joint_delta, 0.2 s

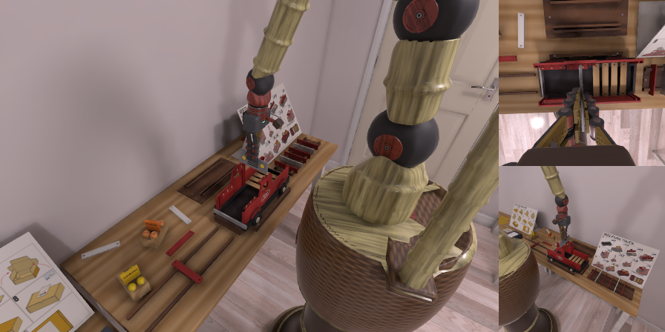R joints 29 7 35 114 1 21 -15, 411 -210 238, 5 -3 -100, -26 -96 1, 4. Torso joints 423. Base. Camera 178 557 799, 25 -76 -60, -95 -32 1

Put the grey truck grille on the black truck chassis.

R424503512508501474576496 B500500500
